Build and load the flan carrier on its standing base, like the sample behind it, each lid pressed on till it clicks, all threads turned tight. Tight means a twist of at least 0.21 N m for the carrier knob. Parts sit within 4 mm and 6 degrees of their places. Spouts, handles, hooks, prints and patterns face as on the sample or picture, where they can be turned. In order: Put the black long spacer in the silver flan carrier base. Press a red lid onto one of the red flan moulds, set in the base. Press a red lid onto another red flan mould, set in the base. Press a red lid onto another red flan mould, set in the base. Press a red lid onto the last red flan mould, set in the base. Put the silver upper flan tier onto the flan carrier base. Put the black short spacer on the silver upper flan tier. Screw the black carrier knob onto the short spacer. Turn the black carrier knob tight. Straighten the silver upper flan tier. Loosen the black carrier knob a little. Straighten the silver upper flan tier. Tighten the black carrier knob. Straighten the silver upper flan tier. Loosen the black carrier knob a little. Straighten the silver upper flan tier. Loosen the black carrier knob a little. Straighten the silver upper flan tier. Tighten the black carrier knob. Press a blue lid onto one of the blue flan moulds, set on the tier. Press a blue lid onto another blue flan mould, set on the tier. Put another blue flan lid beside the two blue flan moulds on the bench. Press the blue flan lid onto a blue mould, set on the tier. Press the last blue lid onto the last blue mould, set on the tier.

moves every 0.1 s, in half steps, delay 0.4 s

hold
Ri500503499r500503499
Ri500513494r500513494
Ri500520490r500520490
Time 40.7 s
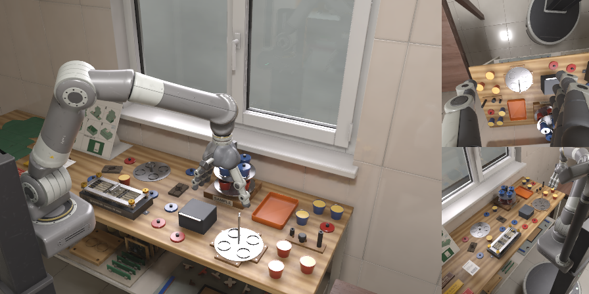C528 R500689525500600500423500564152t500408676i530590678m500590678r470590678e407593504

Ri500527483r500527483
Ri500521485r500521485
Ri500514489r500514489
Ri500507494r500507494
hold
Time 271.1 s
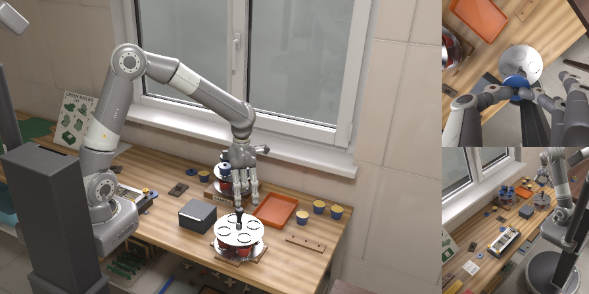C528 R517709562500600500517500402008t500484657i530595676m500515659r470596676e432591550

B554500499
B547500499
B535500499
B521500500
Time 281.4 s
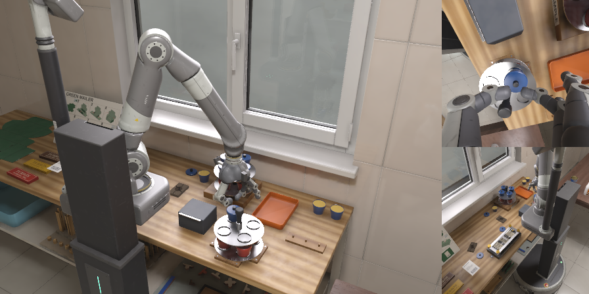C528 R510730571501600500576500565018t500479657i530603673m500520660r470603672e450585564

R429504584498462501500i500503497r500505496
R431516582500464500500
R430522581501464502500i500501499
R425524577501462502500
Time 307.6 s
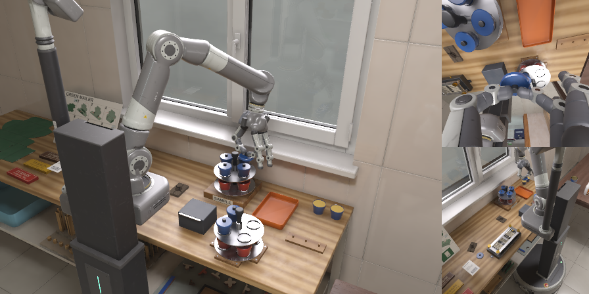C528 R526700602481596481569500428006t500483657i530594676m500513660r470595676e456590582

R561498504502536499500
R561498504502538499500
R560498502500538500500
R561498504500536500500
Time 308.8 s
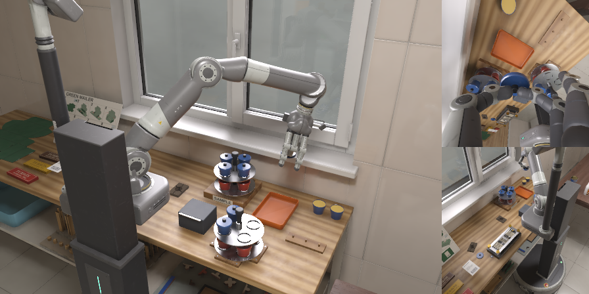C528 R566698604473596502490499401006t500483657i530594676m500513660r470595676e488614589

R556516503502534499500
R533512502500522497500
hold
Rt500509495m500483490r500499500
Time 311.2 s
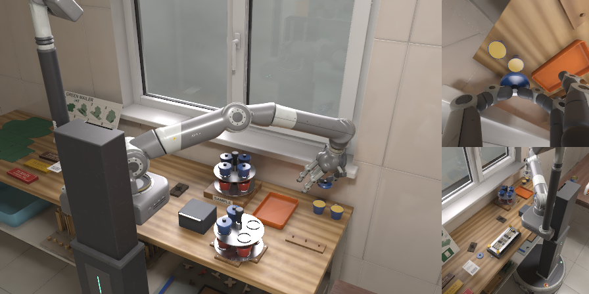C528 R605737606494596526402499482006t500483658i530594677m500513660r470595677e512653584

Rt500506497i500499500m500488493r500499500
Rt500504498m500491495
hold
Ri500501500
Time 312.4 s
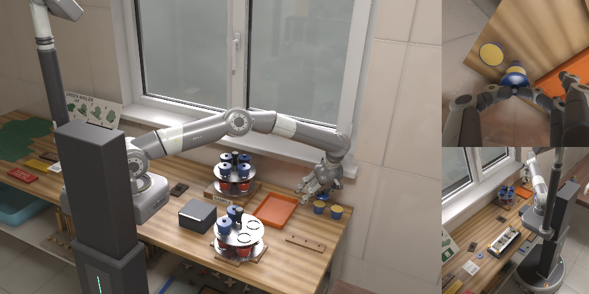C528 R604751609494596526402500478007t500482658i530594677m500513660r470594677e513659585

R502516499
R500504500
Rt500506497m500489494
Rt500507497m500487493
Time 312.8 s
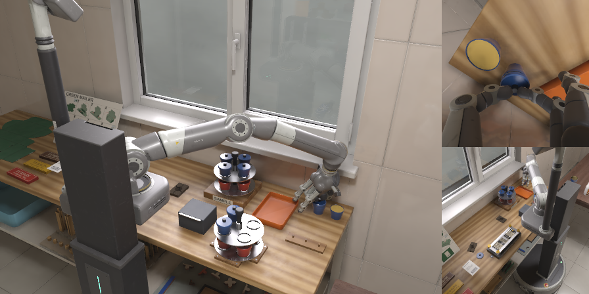C528 R603761611493597525404500473007t500483658i530594677m500513660r470594676e514665586

Rt500508496m500485492
Rt500504498m500492496
Rt500499500m500500501
R500500500t500498500m500502500
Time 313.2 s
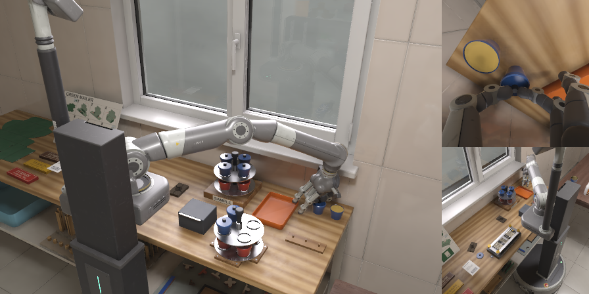C528 R603763611493597525404500473007t500483657i530594677m500513660r470595676e514666586

Rt500497500m500503500
R499494496t500496500m500504500
R499482491t500493501i500509496m500507500r500509496
R499474491496504498500t500495500i500517491r500517491e497470502
R500476493488510496500t500498500i500517490r500521487e489466515
R500484500485510496500i500515490r500518487
R502494506488508496500i500513490
R502500506492506499500i500511491r500508493
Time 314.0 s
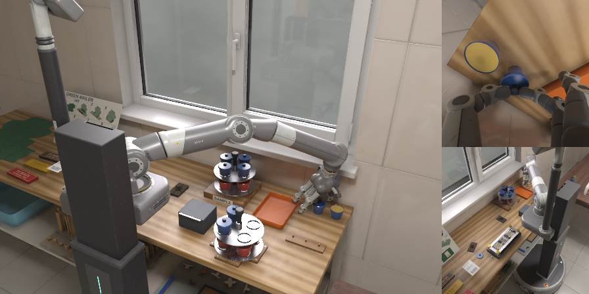C528 R603761610493597525404500473017t500478658i530596676m500518660r470597676e514664586

R502502506493504500500r500505496
Ri500504496
hold
hold
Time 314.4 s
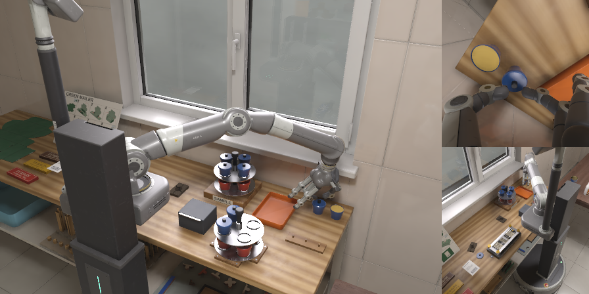C528 R603758609497599517402500480023t500476657i530617664m500522660r470619661e511659590

R499502498
R499506498i500501500
R500516500
R500524503r500500499
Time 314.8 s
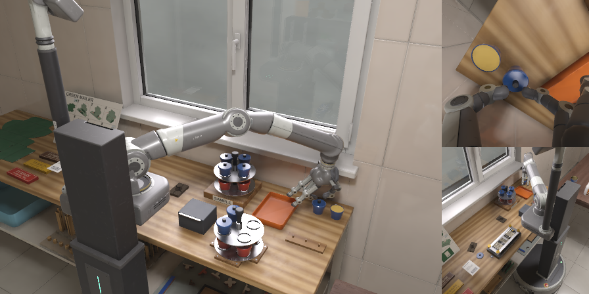C528 R603758610497599514402500482023t500476658i530624657m500522660r470625657e511661591

R500524503
R500516503r500501499
R500508500
hold
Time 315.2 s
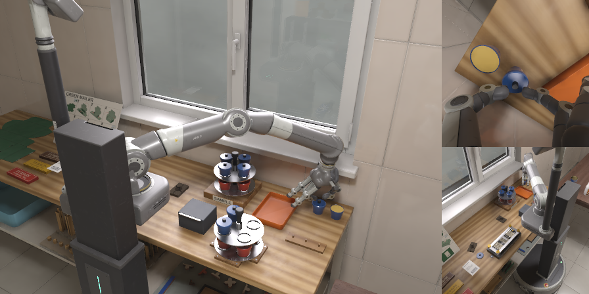C528 R603759610497599514402500482023t500476658i530626656m500522660r470624657e511661591

hold
Rt500504501m500496501
hold
Rt500504500m500495500
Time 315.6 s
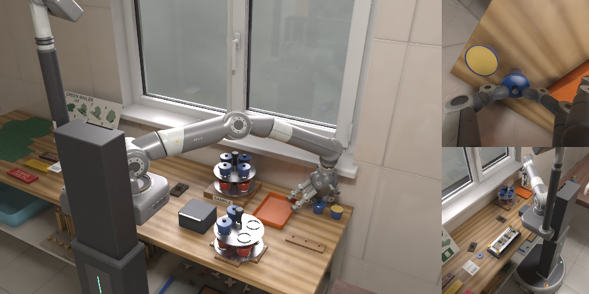C528 R603763610497599514402500482023t500476657i530625657m500522660r470625656e512664591

Rt500504500m500495500
Rm500495500
R498504501500502500500t500503500m500495500
Rt500503500m500501500
R498504501500500500500t500499500m500499500
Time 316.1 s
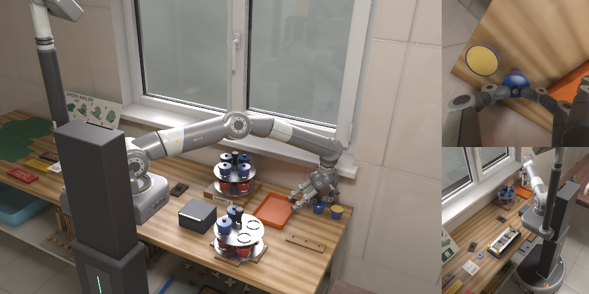C528 R603763610497599514402500482016t500479658i530625657m500519660r470625657e512664591

Rt500504498i500498502m500491496r500497503
Rt500509495i500494505m500482491r500493506
Rt500513492i500491508m500477486r500493506
R500502500i500492507r500492506
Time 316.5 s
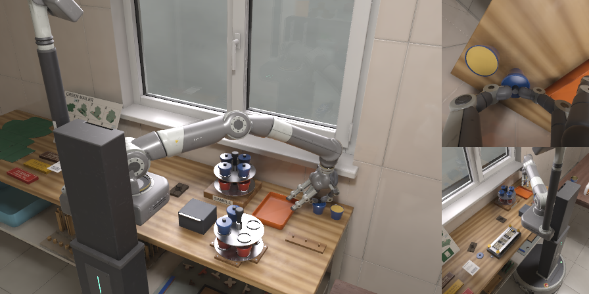C528 R603763610498599514402500483010t500482658i530625657m500516660r470625657e512663591

R500506500t500513493i500492506m500478487r500492506
R500514500i500492506r500492506
R500522500r500492505
R500530500i500498501r500492505
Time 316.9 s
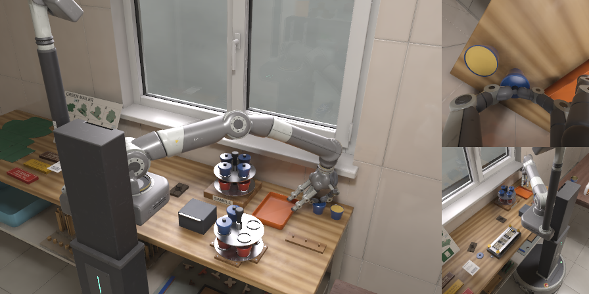C528 R603763610498599514402500482007t500483657i530619662m500514659r470619662e512663591

R500532500r500492505
R500532500r500492505
Ri500497502
Ri500495503
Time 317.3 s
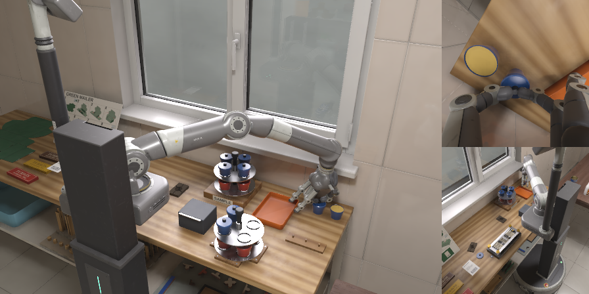C528 R603763610498599514402500482007t500483656i530609670m500514659r470610668e512664591

hold
R499522498
R499504498
R494484495i500498501
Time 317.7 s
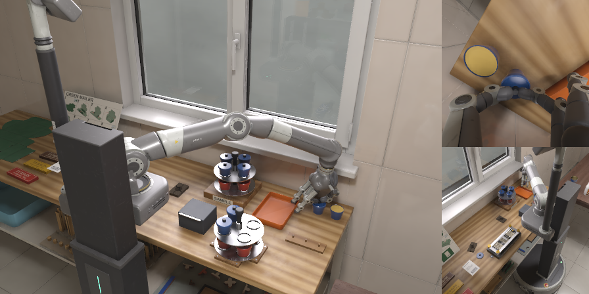C528 R603764610498599513402500482007t500484656i530607670m500514658r470601674e512665591

R488464486502496499500
R477450477502488499500
R461452469500476500500
R449460465500466500500t500514492i500498501m500478485
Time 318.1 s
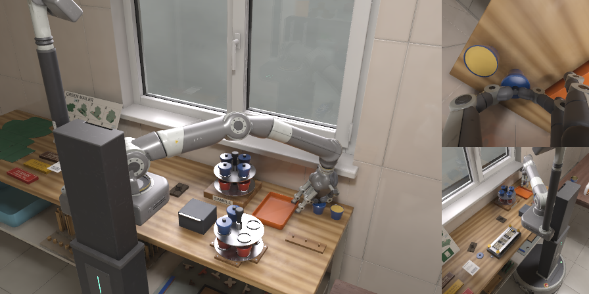C528 R603764610497599513402500482007t500484656i530603673m500514659r470599675e512664591

R441462461500464500500
R440464459498464501500
R440466459498464501500
R441466461500464503500
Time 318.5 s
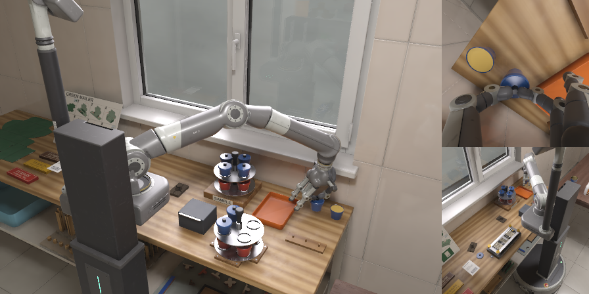C528 R598755606497599514404501473007t500483657i530602674m500513659r470599675e508651592

R440464459500462503500
R440466459498462501500
R441466458498464501500
R441466458498464501500
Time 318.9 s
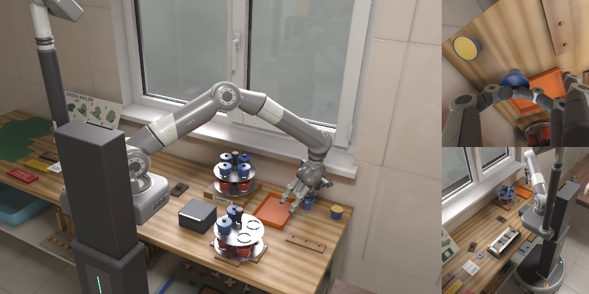C528 R585748597494599512415501448007t500483657i530600674m500513659r470599675e502633590

R443466460500464503500
R441466461500464503500
R441466461498464501500
R440466459498464501500e459452470
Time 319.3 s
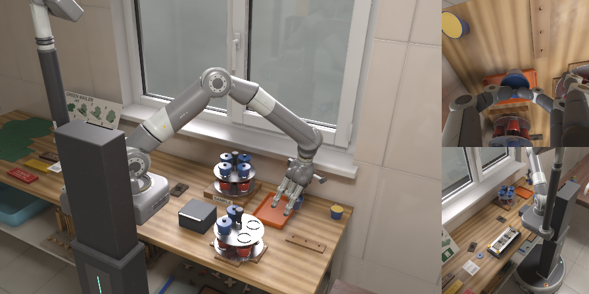C528 R571740588491599510433501426007t500483657i530600675m500513659r470599675e494620586

R440466459500464503500
R441466458500464503500
R441466461498464501500
R441468461498464501500
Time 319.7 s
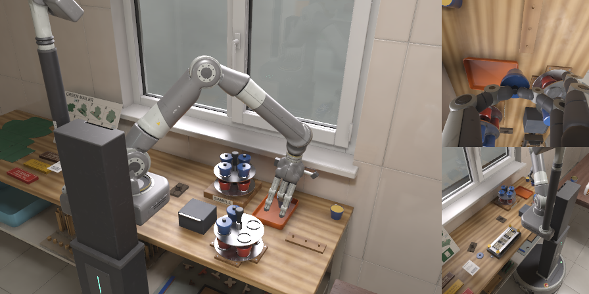C528 R558733580489599507456501410007t500483657i530600675m500513659r470599675e485608581

R440470459500464503500
R443478460500466503500
R445488463498468501500
R456500472500474500500
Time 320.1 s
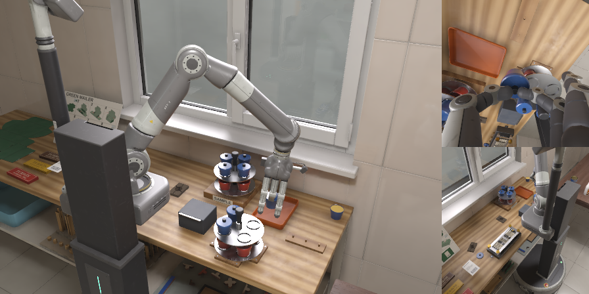C528 R545726571487599503483501401007t500483657i530600675m500513659r470599675e475598574

R477510484501484502500
R494514495500492503500
hold
hold
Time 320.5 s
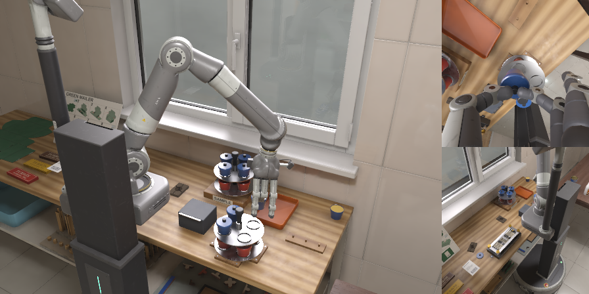C528 R532721562487599499509500400007t500483657i530600675m500513659r470599675e464591569

hold
hold
hold
hold
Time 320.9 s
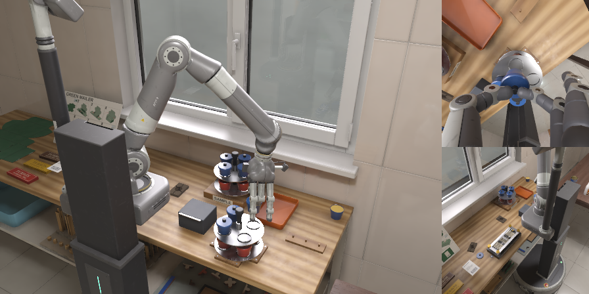C528 R529724560486599498518501402007t500483657i530600675m500513659r470599675e464591568

R500518497499500498500
R501540494
R501558494
R500562497
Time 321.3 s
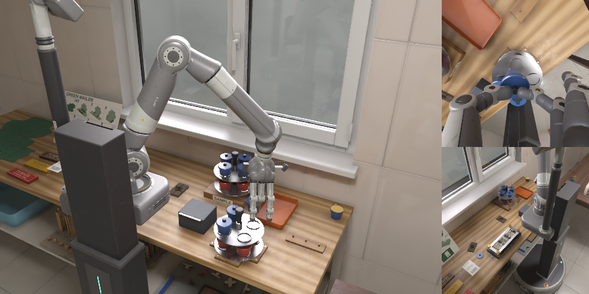C528 R529723560486599498517500402007t500483657i530600675m500513659r470599675e464591568

R500550500
R500532500
R499520498
R499516498
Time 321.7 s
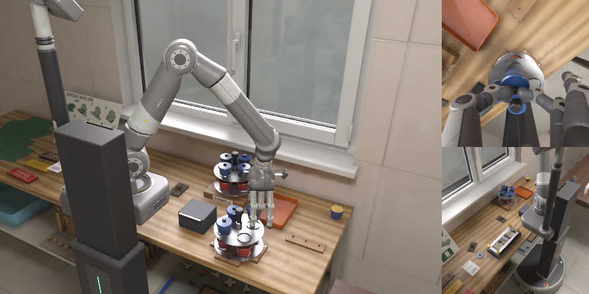C528 R529733559486599497517500402007t500483657i530600675m500513659r470599675e469594569

hold
R500502500
hold
hold
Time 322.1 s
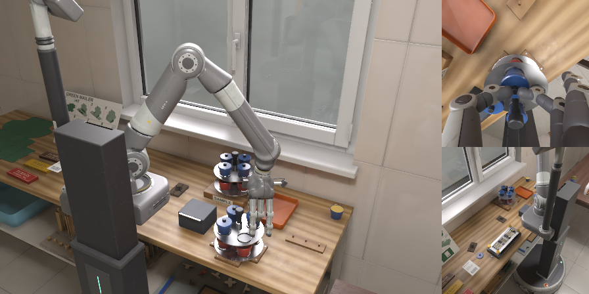C528 R529740559486599498517500402007t500483657i530600675m500513659r470599675e474597571

Rt500507497m500488494
R500500500t500499500m500499500
Rt500498500m500501500
R500498500t500497500m500502500
R500484500500496500500t500497500m500504500
R500466500500492500500t500494500i500507496m500507500r500507496
R495446503500482500500t500496500i500514491r500514491
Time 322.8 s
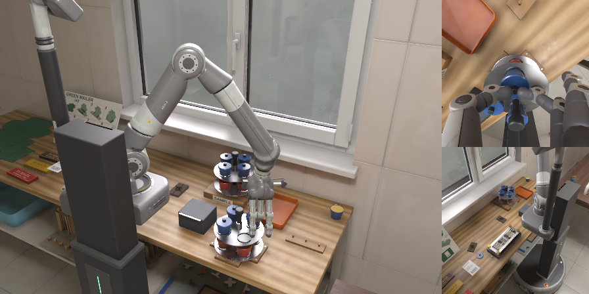C528 R529741559487599497517500402008t500482657i530600675m500514660r470599675e474597571

R491434511500472500500i500515490r500514491
R482434523500466500500t500499501i500514490r500514490
R474440536500462500500i500512491r500513490
R466452546500462500500i500509493
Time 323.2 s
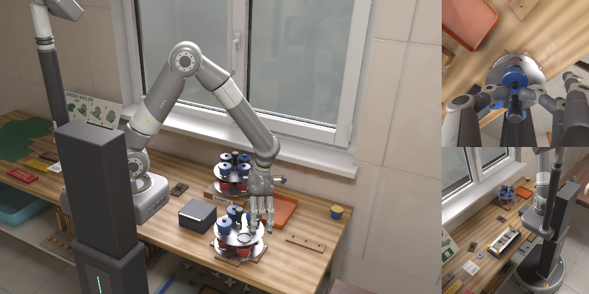C528 R529736559487599497522500402018t500478657i530603673m500519660r470603673e472596570

R459464553500462500500r500506495
R454476556500462500500i500502498
R454486559500464500500
R455494561501464502500
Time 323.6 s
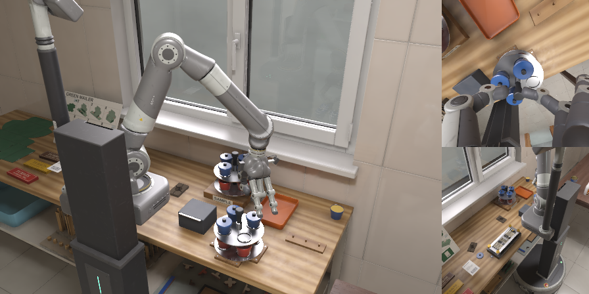C528 R525722565490599494547499412023t500476658i530621660m500522660r470621660e459589569

R453498562503462500500i500503497
R452500560503462500500
R450500562500464500500
R450502562500464500500
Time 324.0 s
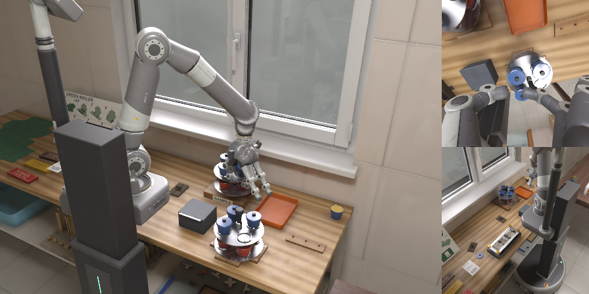C528 R515717578492599491570499429023t500476658i530622659m500522660r470624657e447585568

R449502560503462500500
R450502557503462500500
R448502558503464500500
R448500558503464500500
